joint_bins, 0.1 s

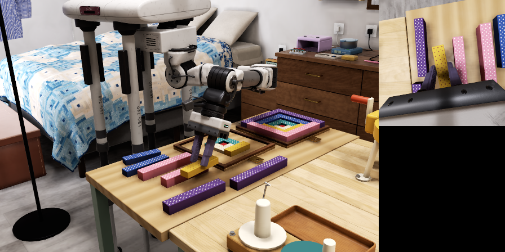R joints -11 93 78 92 82 76 11, 682 -404 929, -2 -43 -90, -100 4 0, 28. Torso joints 551. Camera 1337 -1129 1391, -64 68 -35, 74 68 -4

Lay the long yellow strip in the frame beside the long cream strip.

123 128 126 138 134 128 110 3 128
